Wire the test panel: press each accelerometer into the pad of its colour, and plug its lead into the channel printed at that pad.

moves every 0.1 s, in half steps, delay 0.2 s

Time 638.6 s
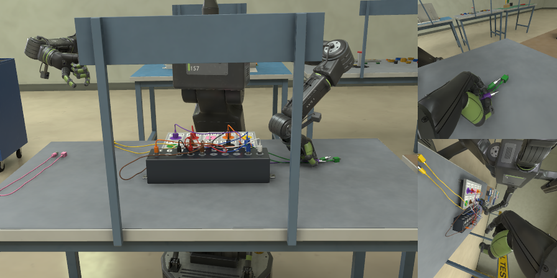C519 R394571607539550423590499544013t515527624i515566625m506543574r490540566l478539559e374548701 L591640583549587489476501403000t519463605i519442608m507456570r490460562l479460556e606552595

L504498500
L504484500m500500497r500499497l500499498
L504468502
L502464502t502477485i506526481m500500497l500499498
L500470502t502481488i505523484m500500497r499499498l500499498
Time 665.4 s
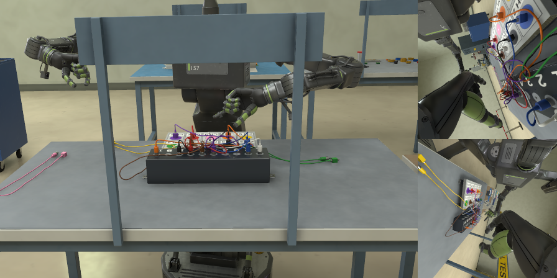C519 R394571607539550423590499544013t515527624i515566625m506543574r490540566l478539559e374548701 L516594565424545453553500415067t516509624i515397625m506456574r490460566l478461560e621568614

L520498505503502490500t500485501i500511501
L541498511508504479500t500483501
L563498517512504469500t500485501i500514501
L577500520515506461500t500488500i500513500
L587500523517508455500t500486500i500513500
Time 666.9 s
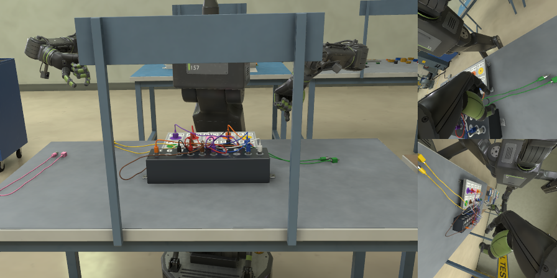C519 R394571607539550423590499544013t515527624i515566625m506543574r490540566l478539559e374548701 L569598579494599488533490406012t516473624i516435624m506456573r490460565l479461559e624555615

L555542516517508455500t500502501i500497501r500500501l500500501e488470477
L547558514517508455500e480480470
L543574511518508453500e469506462
L535580511518508453500i499499500e463516457
L527578510515506459500e457518455
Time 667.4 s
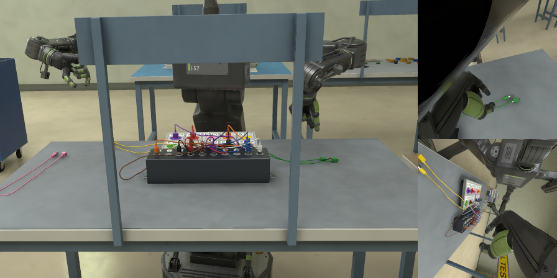C519 R394572607539550423590499544013t515527624i515566625m506543574r490540566l478539559e374548701 L588608583536593503522495403009t515471624i516436625m506456574r490460566l479461560e621552610

L519562507510504473500e465512465
L510544505503502488500e472502474
L504528504500502496500e485502487
Le496498496
L502500502500500502500
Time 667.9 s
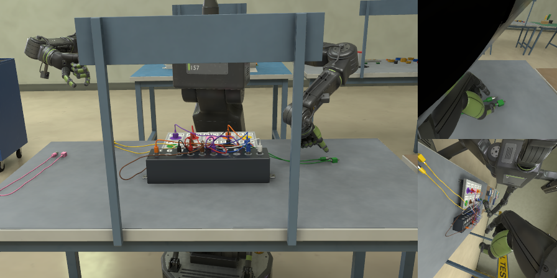C519 R394571606539550423590500544013t515527624i515566625m506543574r490540566l478539559e374548701 L596626585563577511517500401011t515472624i515435625m506456574r490460566l479461560e612555600

hold
Lt500497500i500501500
Lt500496499i501502499l500500499
Lt500499500i500500501
Lt500496499i500503499r500500499
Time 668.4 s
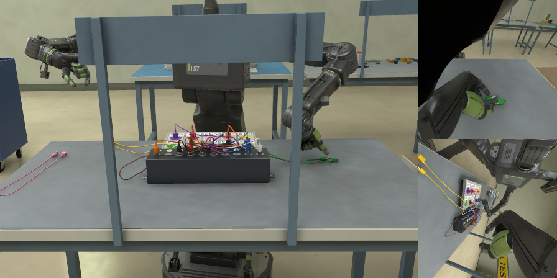C519 R394571607539550423590499544013t515527624i515566625m506543574r490540566l478539559e374549701 L596627586563577510516500401010t515471624i515436625m506456574r490460566l479461560e611555600

Lt501488497i502511497m500500497r500500497l500499498
Lt499500500i500501500m500500501r499500500l500500501
Lt500495499i500506499m500500499r500500499l500500499
Lt499505502i498495502m500500502r500500502l500500501
Lt501494498i501505498m500500499r500500499l501500499
Lt500504501i500497501m500500501r500500501l501500501
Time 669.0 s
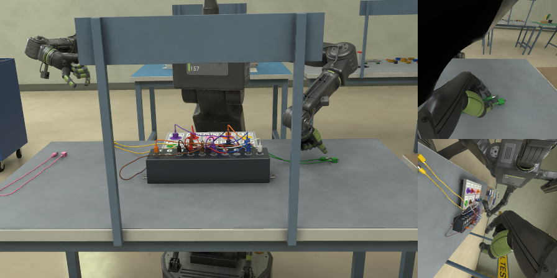C519 R394571607539550423590499544013t515527624i515566625m506543574r490540566l478539559e374549701 L596627586563577510516500401000t515464623i516442624m506456573r490460565l478461559e611555600

Li500498501
Li499496502l500500501
hold
hold
L508500503498500506500
L518500503497498512500
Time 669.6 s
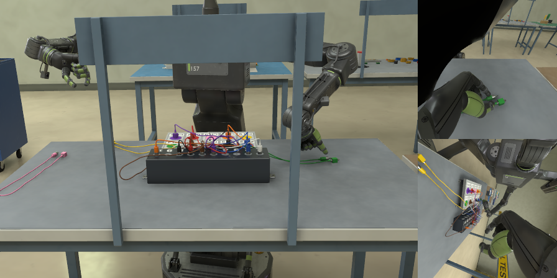C519 R394571607539550423590499544013t515527624i515566625m506543574r490540566l478539559e374549701 L596627586563577510516500401005t515467624i516439626m506456574r490460566l479461560e611555600

L530498506496496522500
L540498507494496530500
L544498507491496533500
L546500507493496536500
L542502507493496534500
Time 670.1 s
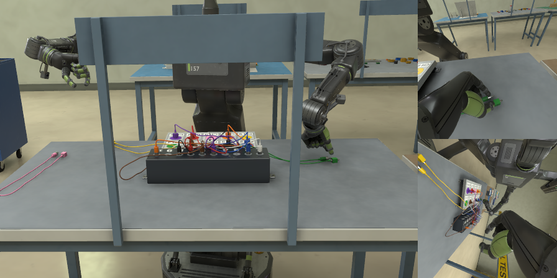C519 R394571607539550423590499544013t515527624i515566625m506543574r490540566l478539559e374549701 L602628587548587509519499402005t515467624i516439626m506456574r490460566l479461560e619553607

L532504506494496528500
L522514506497496518500
L514528503
L506532502
L502528502
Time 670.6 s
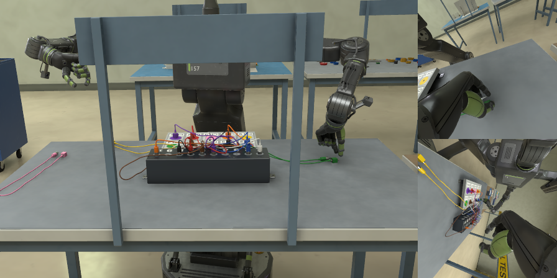C519 R394571607539550423590500544013t515527624i515566625m506543574r490540566l478539559e374549701 L610631588525597506523500403005t515467624i516439626m506456574r490460566l479461560e627552619

L500516502
hold
hold
Lt500495500i501505500
hold
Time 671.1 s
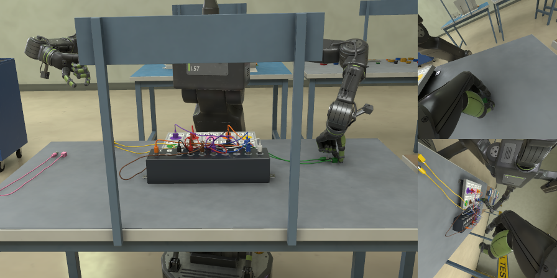C519 R394571607539550423590499544013t515527624i515566625m506543574r490540566l478539559e374549701 L610636588525597506523500403005t515467624i516439626m506456574r490460566l479461560e626554618

Li501506500
Lt499496500i500507499
Lt499496500i500506499
Lt500498500
Lt500495498i501506498m500500499r500500499
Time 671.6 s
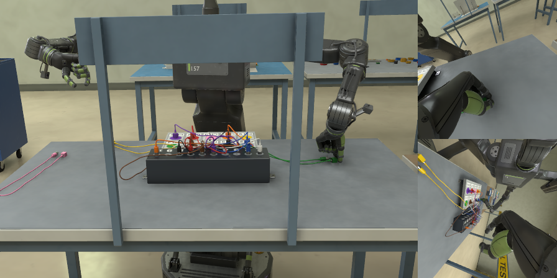C519 R394571607539550423590499544013t515527624i515566625m506543574r490540566l478539559e374549701 L610636588525597506523500403000t515463624i516444626m506456574r490460566l479461560e626554618

Lt501489495i502512495m500500497r500500497l500500498
Lt502483493i503517492l501500497
Li503516493m500500497r500500497
Lt501488495m500500497r500500497l501499497
Lm500500497r500500497
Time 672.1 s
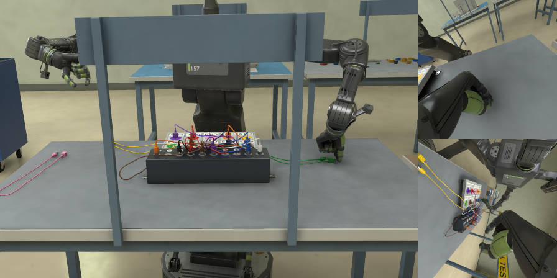C519 R394571607539550423590499544013t515527624i515566625m506543574r490540566l478539559e374549701 L610636588525597506523500403000t515458623i517451624m506456572r490460563l479461557e626554618

Lt501500501i500499501m500500504r500500504l500500503
hold
hold
L503496490t501498501
L505492480t501497499i500504499m500500499r500500499l500500499
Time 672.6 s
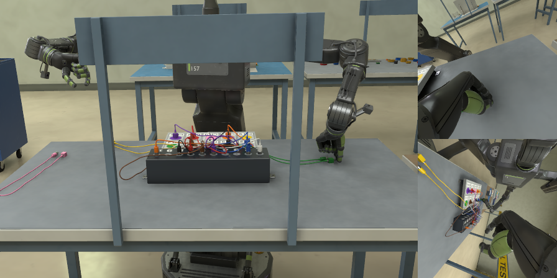C519 R394571607539550423590499544013t515527624i515566625m506543574r490540566l478539559e374549701 L610636588525597506523500403000t514460624i517447626m506456573r490460565l479461559e626554618

L506496478t501496499i501505499m500500497r500500497l500500498
L505502484t501496498i501506498l500500497
Lm500500497r500500497
Lm500500497r500499498l500499498
L500498502t501495499r500499498
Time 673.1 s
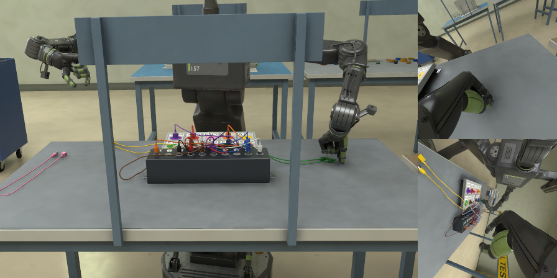C519 R394571606539550423590499544013t515527624i515566625m506543574r490540566l478539559e374549701 L611636584525597506523500403000t515460624i517449625m506456571r490460563l479461557e624554615

hold
Li500504499
Lt501500499i500499500m500500501r500500501l501501501
Lt500507500i499492501m500500504r500500502l501501502
Lt501512500i499487500m500500505l501502503
Lt500511500i498487500m500500504r500500502
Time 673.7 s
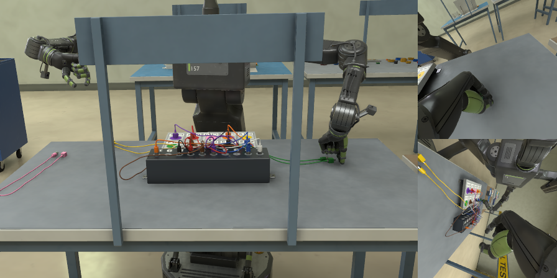C519 R394571607539550423590499544013t515527624i515566625m506543574r490540566l478539559e374549701 L611636583525597506523500403000t515460624i517448626m506456569r490459561l479460556e624554615

Li499493499r500500502l500500502
hold
Li500499500r499500502
L500494502
L498476502
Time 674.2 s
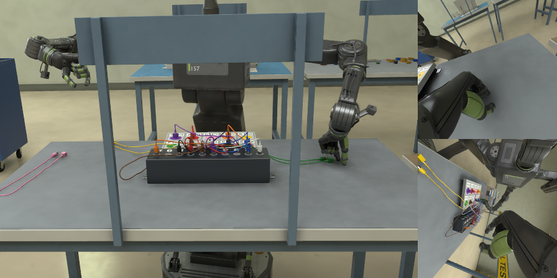C519 R394571607539550423590499544013t515527624i515566625m506543574r490540566l478539559e374549701 L611636583525597506523500403011t515472624i515435625m507456574r490459565l479461559e624554615

L494460500500500498500e504484504
L482466497503500488500
L468480494506500474500
L456492493509500467500
L451494490509500465500
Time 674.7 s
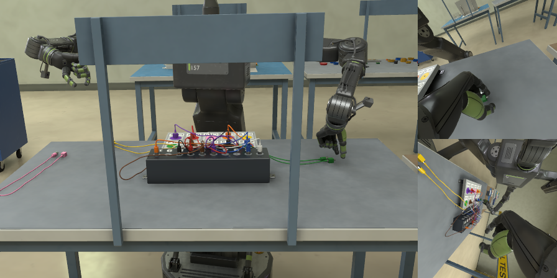C519 R394571607539550423590500544013t515527624i515566625m506543574r490540566l478539559e374548701 L608629583531595507523500403011t515472624i515435625m507456574r490459566l479461559e624552614

L453494490509500465500
L458496493506500468500
L470498496504500476500
L480498496503500486500
L492498499502500494500
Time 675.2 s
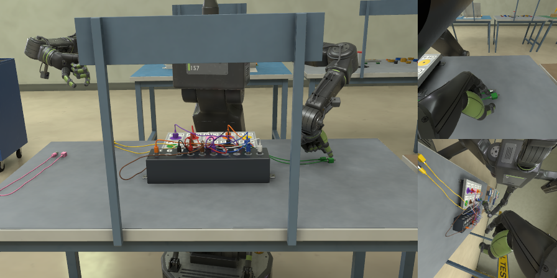C519 R394571606539550423590499544013t515527624i515566625m506543574r490540566l478539559e374548701 L598628580557581513523500403011t515472624i515435625m507456574r490459566l479461559e612555600

hold
hold
hold
L491494511
L482492521
L482494523
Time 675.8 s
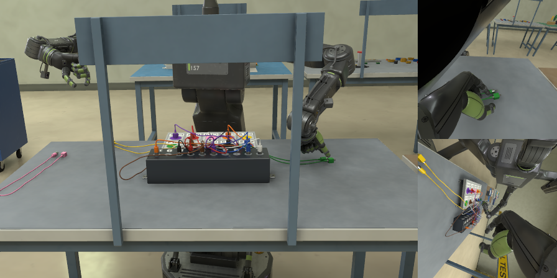C519 R394571607539550423590500544013t515527624i515566625m506543574r490540566l478539559e374548701 L596627580563577514523500403011t515472624i515435625m507456574r490459566l479461559e608556597

L487500519e498494498
L493500512
hold
hold
hold
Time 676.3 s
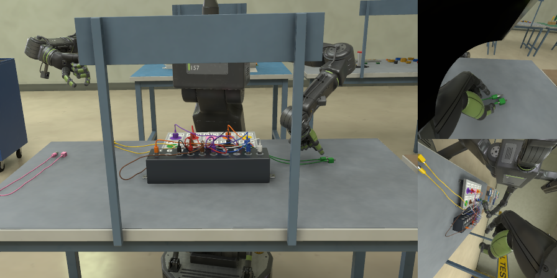C519 R394571607539550423590500544013t515527624i515566625m506543574r490540566l478539559e374548701 L592626584563577514522500403011t515472624i515435625m507456574r490459566l479461559e609555598

L522502506t500496500i500505500
L543506509
L563508513i500504500
L567512513500502500500i500503499
L549524510t501493498i501508497m500500498r500500498l500500499
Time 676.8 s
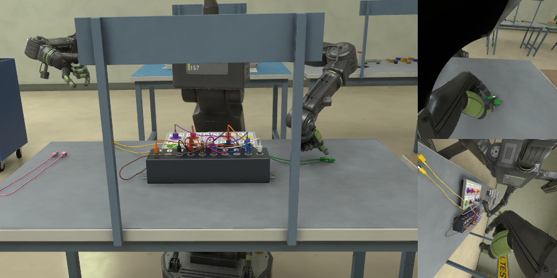C519 R394571607539550423590499544013t515527624i515566625m506543574r490540566l478539559e374548701 L597627585562577514523500403006t515469624i515439626m507456574r490459566l479461559e611555600

L526534504t500499500i500503500m499500500r500501500l501500500
L510534501t501494498i501507498m500500498r500500499l500500499
L502526502t501490497i502510497m500500497r500500497l500500497
L500512502t499502501i499495501m500500501r500500501l500500501
Li498490502
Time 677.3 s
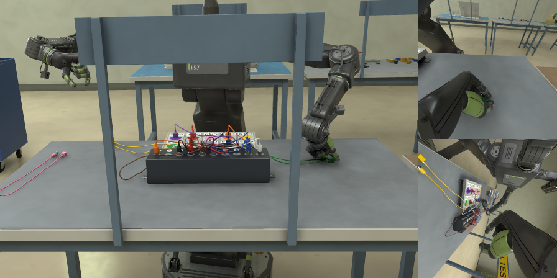C519 R394571607539550423590500544013t515527624i515566625m506543574r490540566l478539559e374548701 L607634587563577514522500402000t515465623i516444624m506456573r490460565l479461559e614557603

Lt499507503i498488503m500500502r500500502l500500502
Lt500503501i499495501m500500501r500500501
Lt500507500i500495500
L500500502t499508500i499496500
L498498502t499508500i499496500
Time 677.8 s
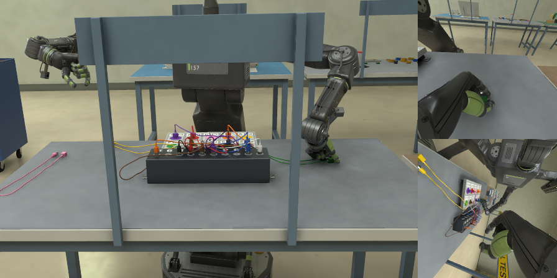C519 R394571607539550423590499544013t515527624i515566625m506543574r490540566l478539559e374548701 L606636587563577514522500402004t516466624i515438626m506456574r490460566l478461560e614558603

L494498504
L492500505
L492500505t500499500
L492500505i500501500
L490498501t500491498i501507498m500500499r500500499l501500499
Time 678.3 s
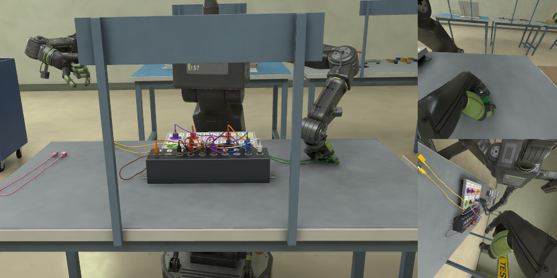C519 R394571607539550423590499544013t515527624i515566625m506543574r490540566l478539559e374548701 L605636587563577514522500402014t515475624i515435625m506456574r490460566l478461560e613558602

L490498495t501485496i502513496m500500497r500500497l501500497
L490498493t500499500i500498500m500501500r501500500l501500500
L488498495t499504502i499493502m500500501r500500501l500500501
L492498497t499505502i499492502
Li499496501
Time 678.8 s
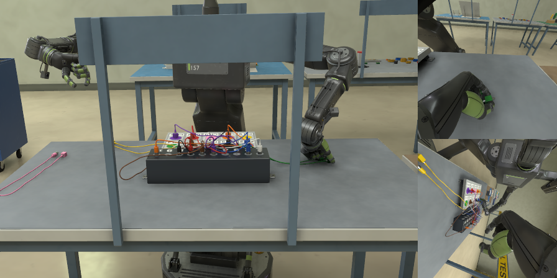C519 R394571607539550423590499544013t515527624i515566625m506543574r490540566l478539559e374548701 L602636586563577514522500402005t516469623i516439624m506457573r490460565l479461558e612559601

Lt500501500i500499500
hold
Li500501500
L500500502500502500500
L498500502500506500500
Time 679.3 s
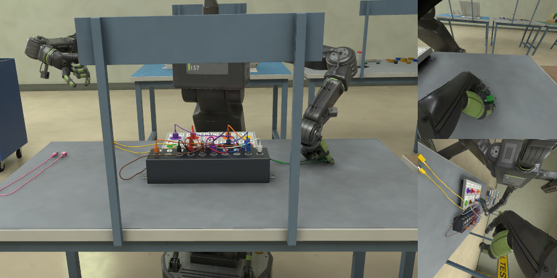C519 R394571607539550423590499544013t515527624i515566625m506543574r490540566l478539559e374548701 L601636586563577514522500402012t515472625i515434625m506456574r490460566l478461559e611559600

L496500504500510500500
L496500504500510500500t499499500
L496502502500508500500
L498504502500506500500
L500506502i499499500
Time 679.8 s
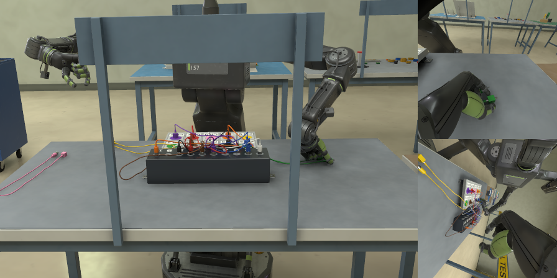C519 R394571607539550423590499544013t515527624i515566625m506543574r490540566l478539559e374548701 L600636586564576510515500401011t516472625i515435625m506456574r490460566l478461559e611559600

Le496496496
Lt497500499
hold
Lt497497499i499501500
L500502500t498496500i499504500
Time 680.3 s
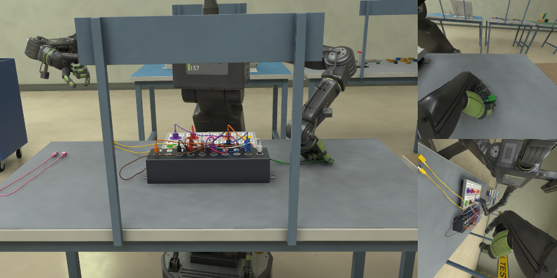C519 R394571607539550423590499544013t515527624i515566625m506543574r490540566l478539559e374548701 L600636586564576509513500401011t516472624i516436625m506456574r490460566l478461559e610558599

L500498500t499496500i500504500
Lt499496500i500506500
L502498502t500496500i501506500
Li501505500
Lt500499500i501503499
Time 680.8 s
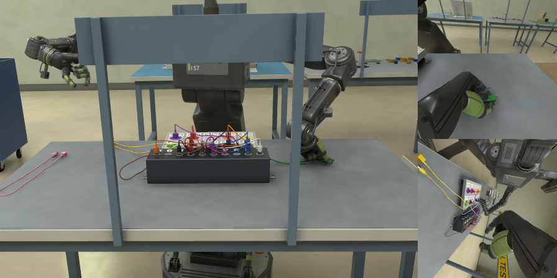C519 R394571606539550423590499544013t515527624i515566625m506543574r490540566l478539559e374548701 L600636586564576509513500401005t515468624i516440626m506456574r490460566l478461559e610558599

Lt501489497i502511496m500500498r500500498l501500499
Lt502480493i503519492m500500497r500500497l501500497
Lt503476490i504523490m500500497
Lm500500497r500500497l501500497
Lt503477491i505524490m500500497r500500497l501499497
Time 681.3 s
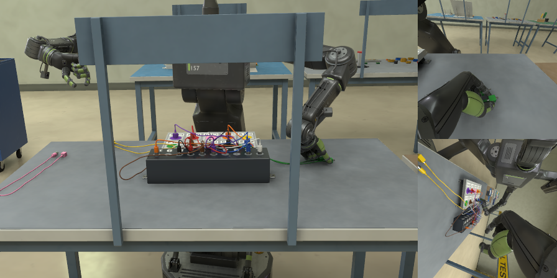C519 R394571607539550423590499544013t515527624i515566625m506543574r490540566l478539559e374548701 L600636586564577509513500401002t515467624i516442625m506456572r490460564l479461558e611558600

Lm500500497
Lm500500497r500500497l500500498
Lm500500497l500500498
Lm500500497r500499497l500500498
hold
L500482502m500500497l500499499
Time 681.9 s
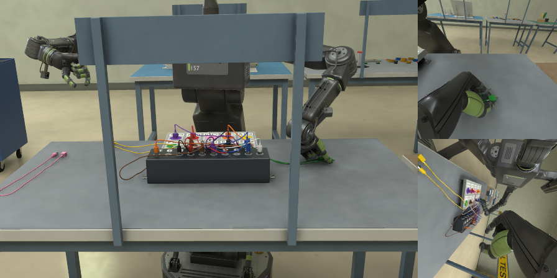C519 R394571607539550423590499544013t515527624i515566625m506543574r490540566l478539559e374548701 L600636586564576509513500401002t515466624i516443626m506456567r490460559l479460553e611558600

L498458502498500502500
L488432503495500510500m500499498r500499499l500499499
L471414506495498520500
L461402509494496528500
L457398511494496530500r499499499l500499499e530462530
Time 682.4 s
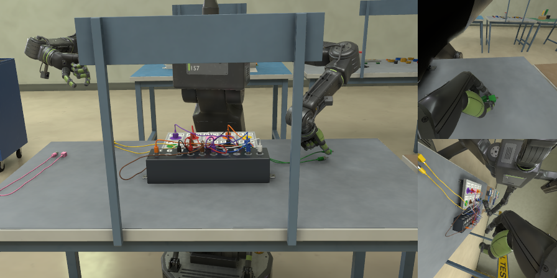C519 R394571606539550423590499544013t515527624i515566625m506543574r490540566l478539559e374548701 L598625586560580507513499401002t515466624i516443626m507455563r490459557l478459552e614554602

L449402510492496531500e520466526
L439408509491494533500e515470519
L429424513491494533500
L417438514491494533500
L407458515491494535500
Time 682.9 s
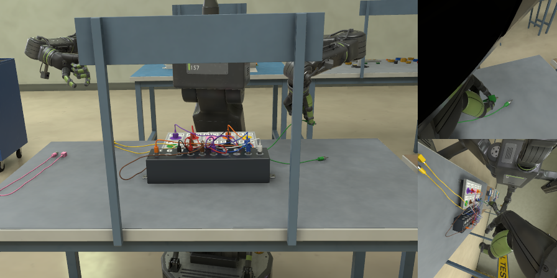C519 R394571607539550423590499544013t515527624i515566625m506543574r490540566l478539559e374548701 L582600588534594502518496402003t515466624i516443626m507455563r490458556l478458551e621545610

L400476517491496533500
L396490518492496531500e483492481
L394498516494496532500e480494476
L394500516493496534500e476500474
L394500516491496533500e476504474
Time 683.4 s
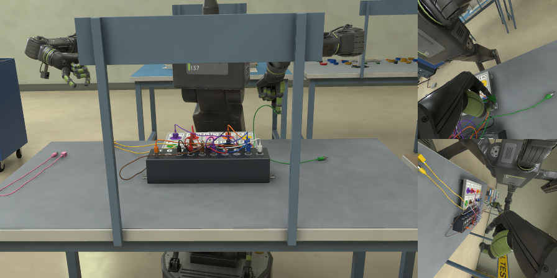C519 R394571607539550423590499544013t515527624i515566625m506543574r490540566l478539559e374548701 L554593592504600495524494403002t515466624i516443626m507455563r490458556l478458551e619542607

L394502516492494531500e472506472
L394502518492494531500e472508472
L392502518491496533500e466510469
L394502516491496533500e464508469
L394502516491496533500e460512469
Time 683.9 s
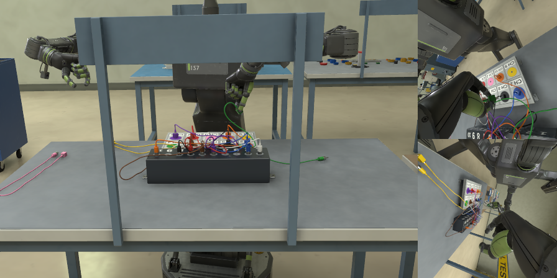C519 R394571607539550423590499544013t515527624i515566625m506543574r490540566l478539559e374548701 L524592596477596487530494405002t515466624i516443626m507455563r490458556l478458551e611543600

L394502516491496533500e452518466
L392504516491496533500e450518466
Re500496500 L392502516491496533500
L394510516491496533500
L396512516489496533500
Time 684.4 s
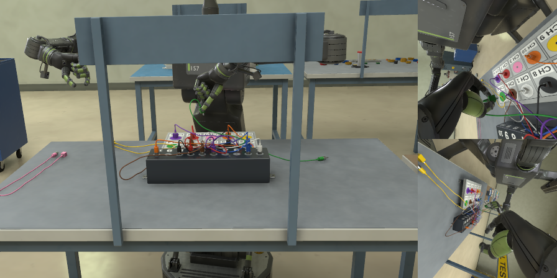C519 R394572607539550423590499544013t515527624i515566625m506543574r490540566l478539559e374548701 L494593600451584479535496406002t515466624i516443626m507455563r490458556l478458551e599545591

L421540514492496531500
L451566508492496531500
L478570504494496524500
L494556504497498512500
L500532502498500504500
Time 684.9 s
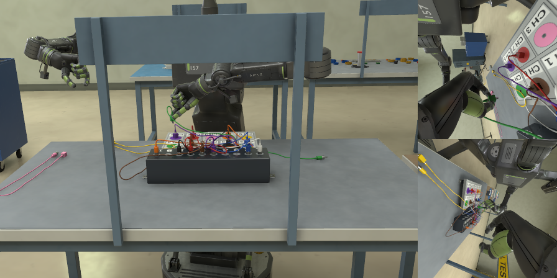C519 R394571607539550423590499544013t515527624i515566625m506543574r490540566l478539559e374548701 L472602602431566471539500408002t515466624i516443626m507455563r490458556l478458551e587555585

L502514502
hold
hold
L506512504
L509528511e502510502
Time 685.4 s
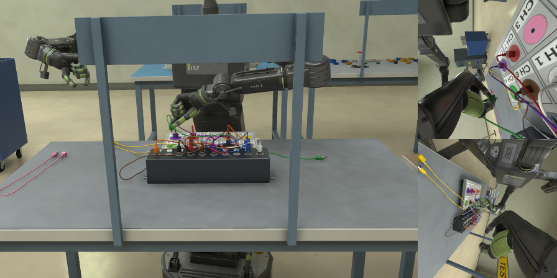C519 R394571607539550423590499544013t515527624i515566625m506543574r490540566l478539559e374548701 L472608603429564470539500408002t515466624i516443626m507455563r490458556l478458551e587562586

L509538513e500512502
L509542513
L505536508
L504526504
L504516502
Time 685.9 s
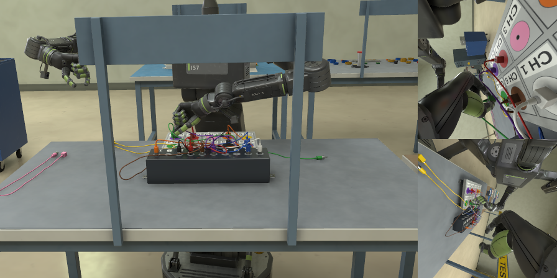C519 R394571607539550423590499544013t515527624i515566625m506543574r490540566l478539559e374548701 L473617605429564470539500408002t515466624i516443626m507455563r490458556l478458551e587565587

L502508500
L498502498
L494498496
L492496493
L489498489
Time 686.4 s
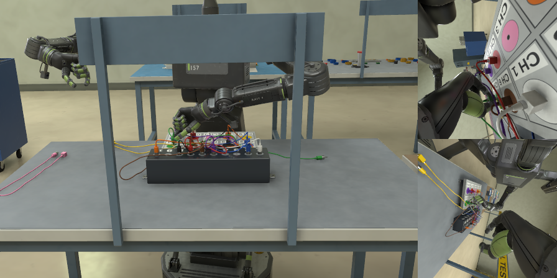C519 R394571607539550423590499544013t515527624i515566625m506543574r490540566l478539559e374548701 L473620605429564470539500408002t515466624i516443626m507455563r490458556l478458551e587568587

L489498489
L489498489
L489498489
L489498489
L489496491
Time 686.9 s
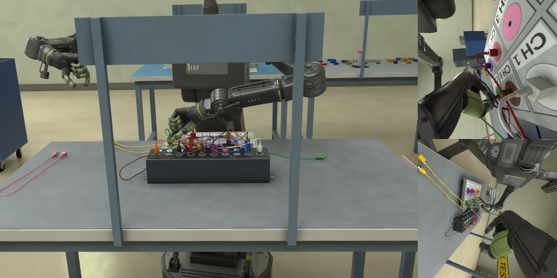C519 R394571607539550423590499544013t515527624i515566625m506543574r490540566l478539559e374548701 L470620602429564470539500408002t515466624i516443626m507455563r490458556l478458551e584569586

L489498489
L489498489
L489500489
L487498491
L491496491
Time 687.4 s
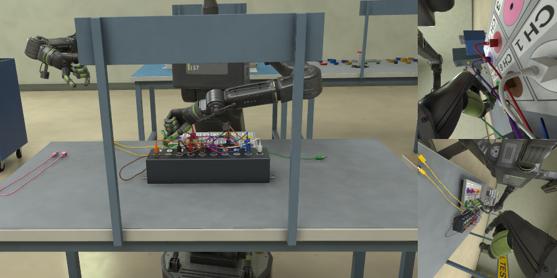C519 R394571607539550423590499544013t515527624i515566625m506543574r490540566l478539559e374548701 L466620598429564470539500408002t515466624i516443626m507455563r490458556l478458551e581570586

L500484500e496484494
L511470509
L527468520
L536472529
L534478529
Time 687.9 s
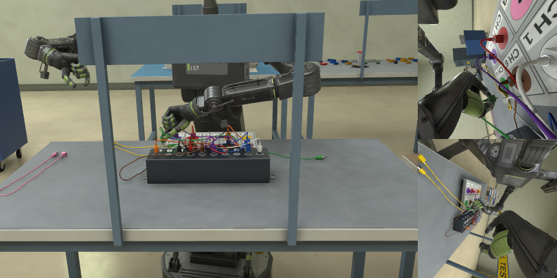C519 R394571607539550423590499544013t515527624i515566625m506543574r490540566l478539559e374548701 L465616598429564470539500408002t515466624i516443626m507455563r490458556l478458551e579568585

L526484524
L515492513
hold
hold
hold
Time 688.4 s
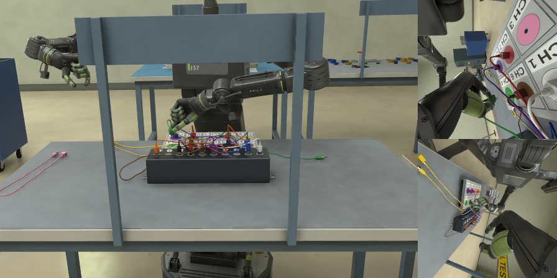C519 R394571607539550423590499544013t515527624i515566625m506543574r490540566l478539559e374548701 L471612603429564470539500408002t515466624i516443626m507455563r490458556l478458551e586563586

L502504500506500502500
L504510498512500507500
L504516496516500507500
L504518496516500507500
L502522498510500505500
L502522500
